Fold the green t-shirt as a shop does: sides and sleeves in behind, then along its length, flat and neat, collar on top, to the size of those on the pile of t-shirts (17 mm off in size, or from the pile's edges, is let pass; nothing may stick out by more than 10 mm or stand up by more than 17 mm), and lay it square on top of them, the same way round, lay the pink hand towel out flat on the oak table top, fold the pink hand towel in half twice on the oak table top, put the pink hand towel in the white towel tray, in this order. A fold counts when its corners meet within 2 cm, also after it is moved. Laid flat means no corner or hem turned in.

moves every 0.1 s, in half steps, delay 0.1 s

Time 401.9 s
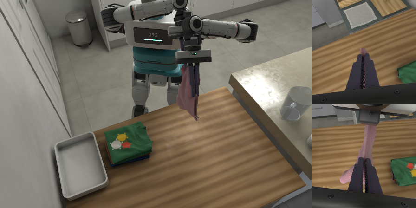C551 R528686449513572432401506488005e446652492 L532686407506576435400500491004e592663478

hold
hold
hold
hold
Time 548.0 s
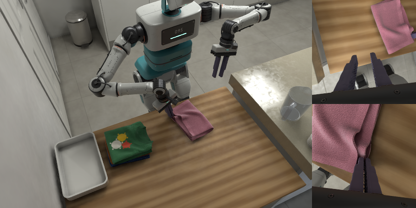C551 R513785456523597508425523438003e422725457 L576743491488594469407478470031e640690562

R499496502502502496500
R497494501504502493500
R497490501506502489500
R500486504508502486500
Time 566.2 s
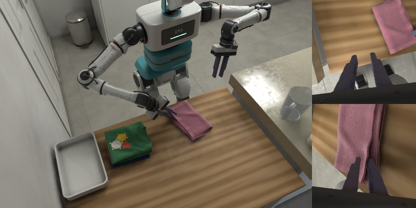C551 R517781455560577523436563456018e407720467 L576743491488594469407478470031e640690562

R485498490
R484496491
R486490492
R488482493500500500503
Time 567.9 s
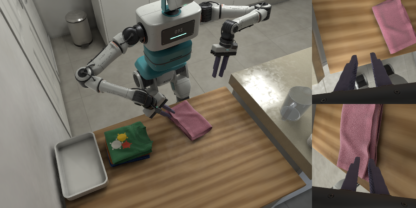C551 R514774450557579522434560455021e407717466 L576743491488594469407478470031e640690562

R538492459487500525500
R541492454486500526500
R541494454486500526500
R540498456485498528500e593490455
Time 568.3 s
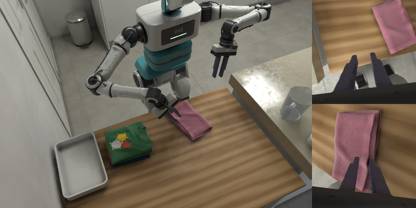C551 R522772442543589514425544450024e422721456 L576743491488594469407478470031e640690562

R541502454485498528500
R541506454484500525500
R538510459485500524500
R534508462486500522503
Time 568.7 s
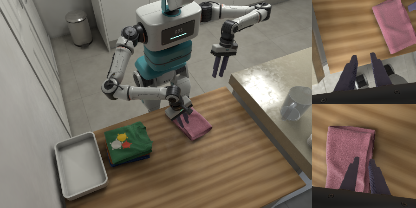C551 R531773432523597504419522446024e443719447 L576743491488594469407478470031e640690562

R528506470489500517500
R519504478493500512500
R508502489
R504500497497500501503
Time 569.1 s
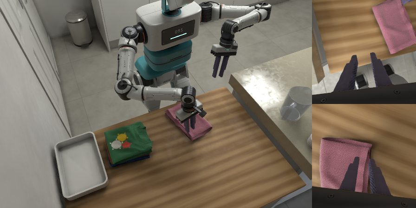C551 R536774425509600497417506445024e458716445 L576743491488594469407478470031e640690562

R500500500
hold
hold
hold
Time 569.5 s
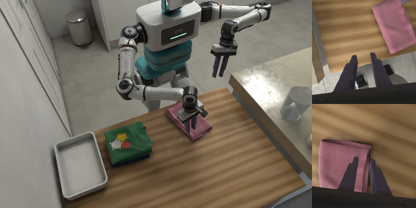C551 R537774425509600496417505444027e458716445 L576743491488594469407478470031e640690562

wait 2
R493500510500500500497
R484500521501500503494
R476498532
R470498543503500504496
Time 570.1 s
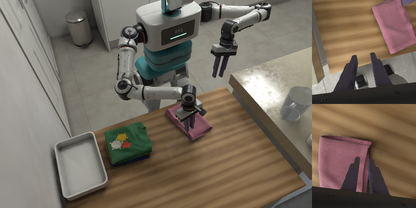C551 R535774428508600496417505444021e457716445 L576743491488594469407478470031e640690562

R464498549503500504500
R462498552502500505495
R460498556503500506500
R460498556503500506497
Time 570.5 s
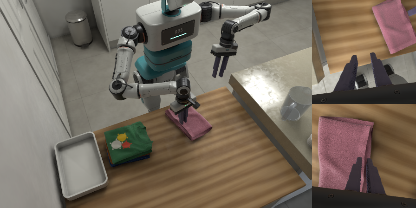C551 R527773438505600497417503445012e450717446 L576743491488594469407478470031e640690562

R461498554503500506500
R461500554
R461504554504500505500
R462508552504500505493
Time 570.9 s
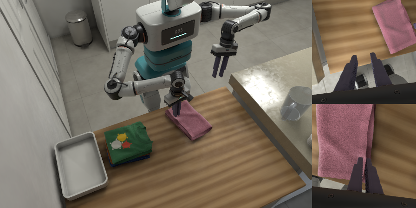C551 R518773450502600499417501445007e444718447 L576743491488594469407478470031e640690562

R467514548
R472518544
R477516533
R486514522
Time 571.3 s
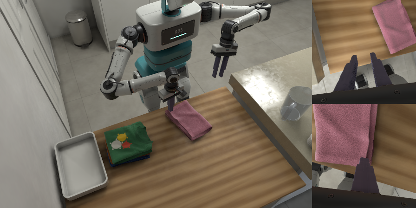C551 R512776460500600500417500445000e438719449 L576743491488594469407478470031e640690562

R492520511
R496528503
R498528499
R498524499
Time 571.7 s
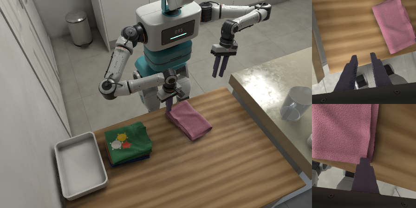C551 R510782462500600500417500445000e436722450 L576743491488594469407478470031e640690562

R496518498
R498512499
hold
R500502500
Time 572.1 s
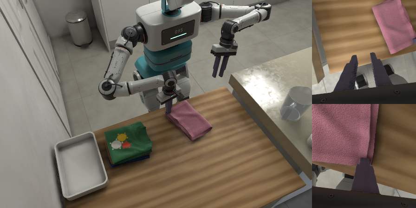C551 R509784462500600500417500445000e435723451 L576743491488594469407478470031e640690562

hold
R500498500
R500488500
R500480500500500500510
R504478497500500500507
R512480495499500502513
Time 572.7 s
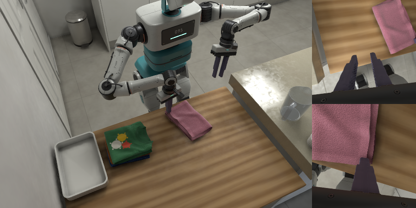C551 R510782462500600500417500445000e435722450 L576743491488594469407478470031e640690562

R523480492
R532478488500498500523
R539482483
R545488479500500500512
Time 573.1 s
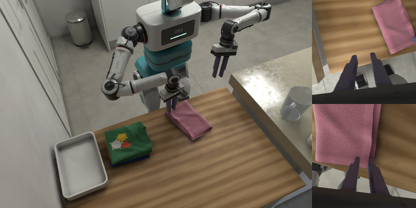C551 R515777460500600500417500444024e443721448 L576743491488594469407478470031e640690562

R550494479500500500500
R551496478500498500509
R548498478
R545498481498498499505
